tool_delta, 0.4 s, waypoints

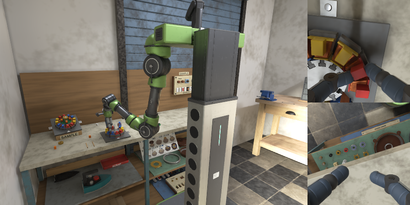R 534 421 1419, -1 100 0, -96 0 -27, 66, tips 0 -21 146, 12 104 128, -12 21 147. L -345 465 1158, -3 100 2, -51 -3 86, 57, tips 0 16 146, 12 -104 128, -12 -12 143. Base. Camera 519, 0 23 97, 100 1 0

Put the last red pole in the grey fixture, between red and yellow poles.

R500500500500500500499t500500500i500500500m500500500 L500501501500500500513t500507499i500501501m500489501 B500500500
